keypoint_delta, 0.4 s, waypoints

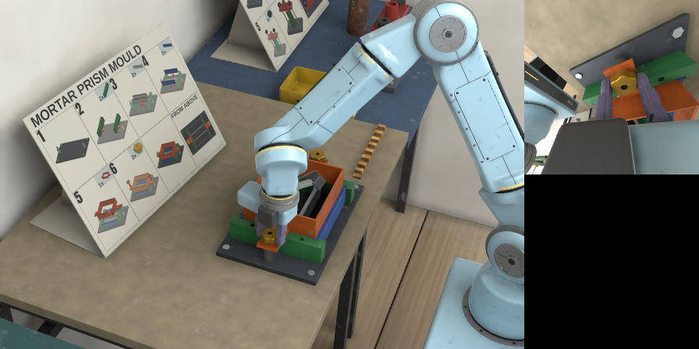R 46 1018 1086, 1 100 1, -81 0 58, 32. Camera 1893, 1 63 78, 100 -2 0

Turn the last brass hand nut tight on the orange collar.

R486501493463500487541500509
